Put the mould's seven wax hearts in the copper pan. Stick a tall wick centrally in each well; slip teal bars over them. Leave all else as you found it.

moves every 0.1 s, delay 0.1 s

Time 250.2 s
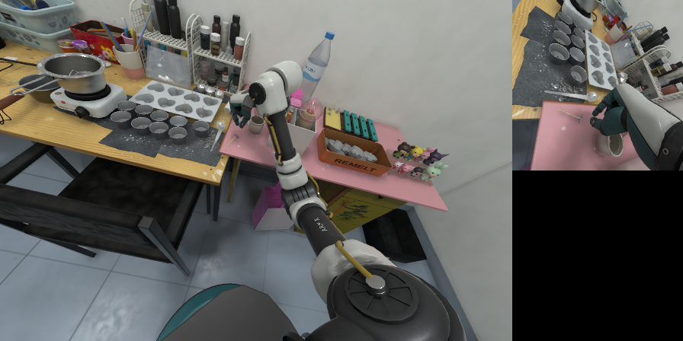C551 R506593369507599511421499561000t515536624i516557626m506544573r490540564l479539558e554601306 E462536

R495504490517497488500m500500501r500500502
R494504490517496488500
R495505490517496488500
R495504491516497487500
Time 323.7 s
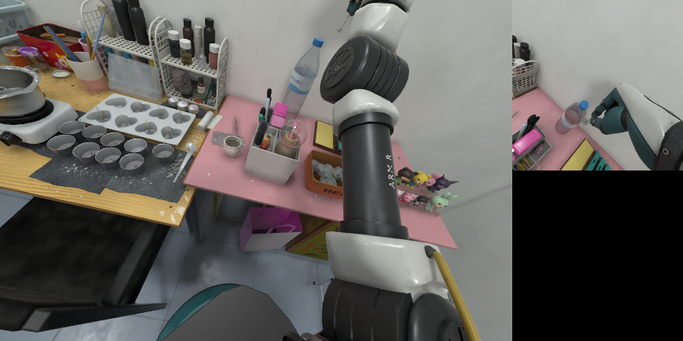C551 R563509394490599509488490599000t515538625i517551625m506543571r490541563l479539557e549523320 E462536

hold
hold
hold
B501499504
B502497515
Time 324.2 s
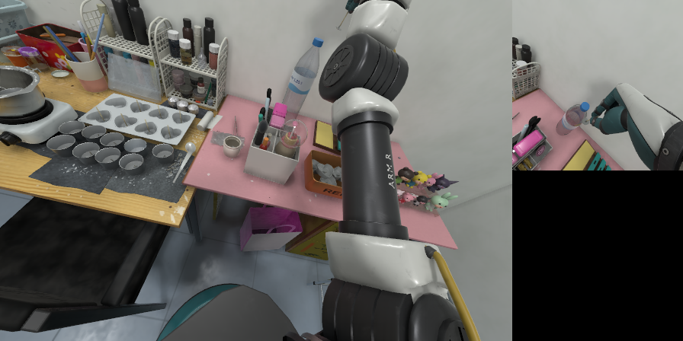C551 R562509394490599509488489599000t515538625i517551625m506543571r490541563l479539557e548523320 E462536

B504495532
B507492548
B509490561
B511488568
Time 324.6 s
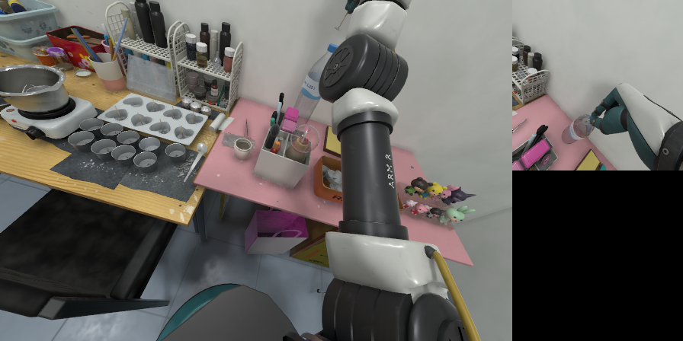C551 R562509394489599509488489599000t515538625i517551625m506543571r490541563l479539557e548523321 E462536

B511488571
B510489569
B509490564
B508491554
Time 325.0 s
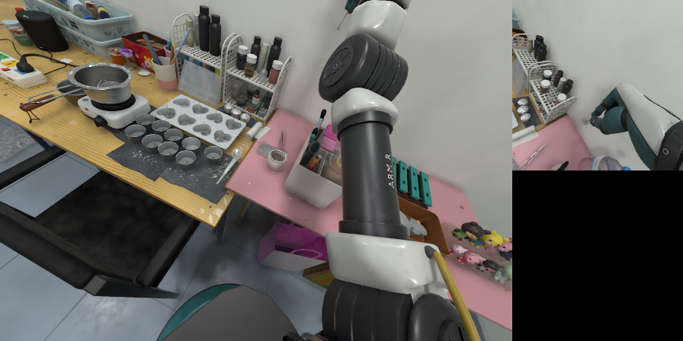C551 R562509394490599509488490599000t515538625i517551625m506543571r490541563l479539557e548523320 E462536

B506493540
B503496523
hold
hold
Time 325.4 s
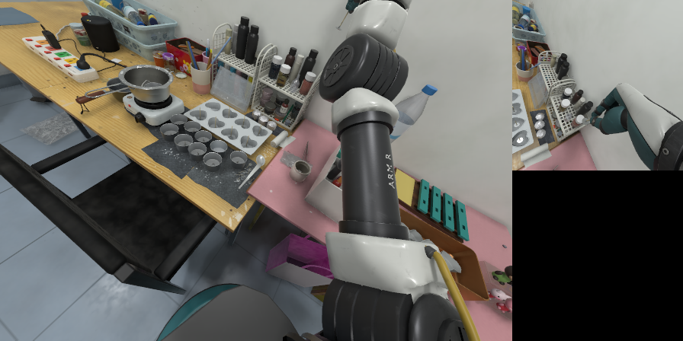C551 R563509393490599509488490599000t515538625i517551625m506543571r490541563l479539557e548523319 E462536

hold
hold
hold
hold
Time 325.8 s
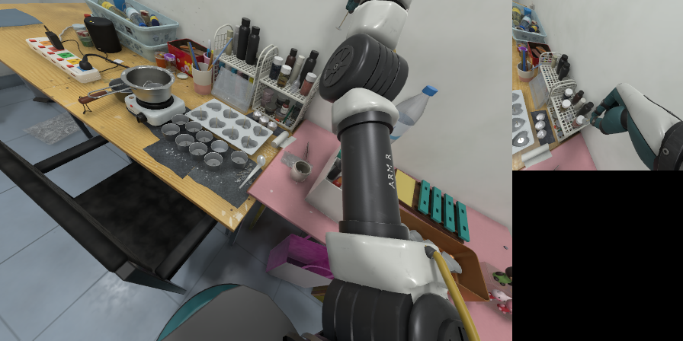C551 R563509394490599509488489599000t515538625i517551625m506543571r490541563l479539557e548523320 E462536

hold
hold
R492504500
R482512503500499499500
